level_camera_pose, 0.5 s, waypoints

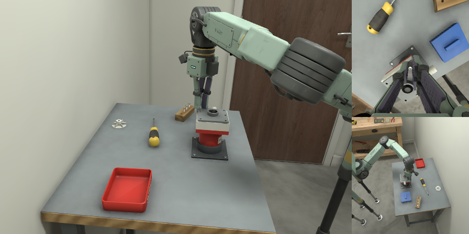R 86 334 811, 0 100 -1, 68 1 73, 8. Base. Camera 473, 2 43 90, 100 -4 0
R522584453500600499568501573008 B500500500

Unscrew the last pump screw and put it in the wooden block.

R521583451500600499458500591006
